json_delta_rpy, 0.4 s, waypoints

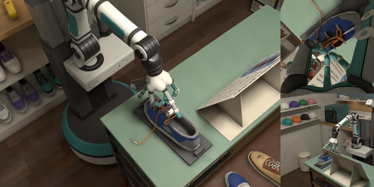R 603 25 123, 36 -2 -93, -5 100 -3, 10, tips 0 -12 132, 113 -36 129, 7 10 133, -8 11 133, -113 -37 129. Base. Camera 1087 -420 1114, -48 33 -81, 66 75 -8

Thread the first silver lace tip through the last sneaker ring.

{"arm": {"position": {"x": 23.5, "y": 2.4, "z": 4.4}, "rotation": {"roll": -0.6, "pitch": 1.0, "yaw": 0.5}, "thumb": {"thumb_x": 0.0, "thumb_y": -0.1, "thumb_z": 0.0}, "index": {"index_x": 0.3, "index_y": 0.0, "index_z": 0.2}, "middle": {"middle_x": -0.3, "middle_y": 0.1, "middle_z": -0.1}, "ring": {"ring_x": 0.1, "ring_y": 0.0, "ring_z": 0.1}, "little": {"little_x": -0.5, "little_y": 0.1, "little_z": -0.5}}, "base": {"forward": 0.1, "left": -0.1, "turn_left": 0.0}}
